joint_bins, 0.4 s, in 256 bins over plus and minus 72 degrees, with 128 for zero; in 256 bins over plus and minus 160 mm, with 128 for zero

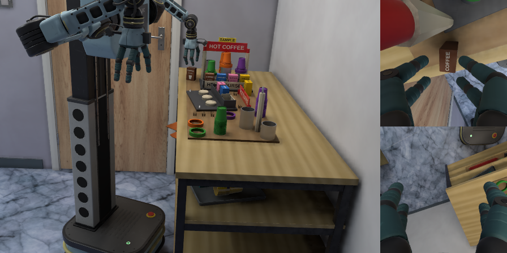R joints -47 80 73 124 99 -115 -63, 318 -410 309, 0 0 -100, 0 100 0, 112, tips 19 -66 131, 19 66 131, -19 66 131, -19 -66 131. L joints 61 136 -97 119 -96 53 -104, 146 603 118, 1 19 -98, -3 -98 -19, 42, tips 19 29 131, 19 -29 131, -19 -29 131, -19 29 131. Torso joints 778. Base. Camera 857 -1428 619, -30 87 -39, 94 35 6

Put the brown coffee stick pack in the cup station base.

128 128 128 128 128 128 128 255 128 128 128 128 128 128 128 128 128 128 128 128 128 125 125 127 126 125 130 97 128 128 128 128 128 128 128 128 128 128 128 128 128 128 128 128
